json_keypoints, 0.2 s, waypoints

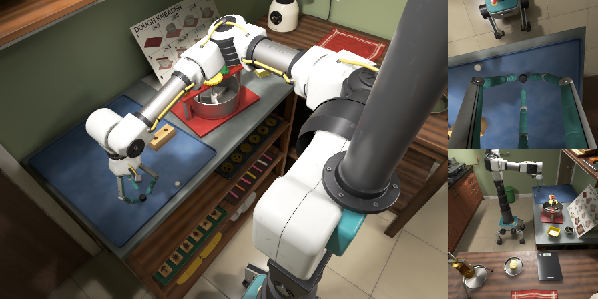R 503 60 881, 0 0 -100, 67 74 0, 33, tips 0 -23 199, 19 11 199, -20 12 199. Base. Camera -32 250 1677, 42 -47 -78, -78 -63 -5
{"arm": {"points": [502.5, 59.5, 1001.4, 484.7, 40.2, 881.3, 520.6, 79.9, 881.5], "thumb": [0.0, -23.3, 199.2], "index": [19.4, 11.3, 199.0], "middle": [-20.5, 12.1, 198.7]}, "base": [0.0, 0.0, 0.000]}

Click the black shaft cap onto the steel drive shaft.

{"arm": {"points": [502.3, 58.7, 980.9, 484.7, 39.7, 860.7, 520.4, 79.2, 861.1], "thumb": [0.0, -23.0, 200.0], "index": [19.9, 12.2, 199.9], "middle": [-19.4, 11.3, 199.1]}, "base": [-0.1, 0.0, 0.000]}
